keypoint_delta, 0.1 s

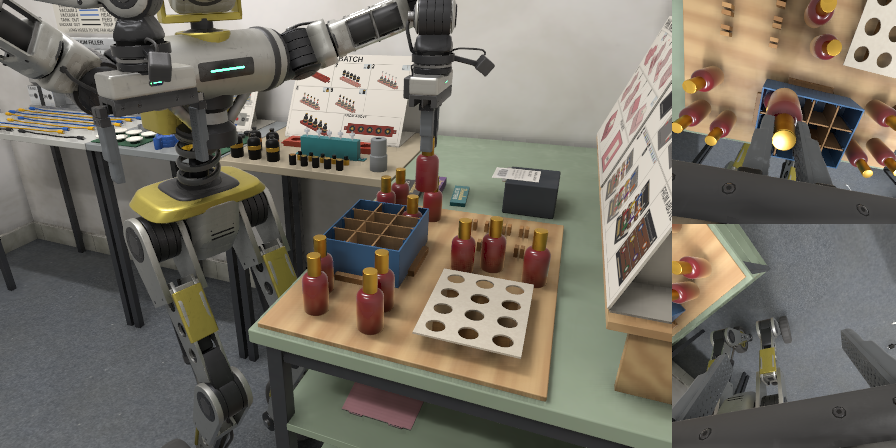R -240 208 662, 0 100 0, -72 0 -69, 110. L 158 255 889, 0 100 0, -40 0 -92, 21. Base. Camera 478, -1 42 91, 100 3 0

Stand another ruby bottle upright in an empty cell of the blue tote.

R500500500 L467516483509500519492500481 B500500500
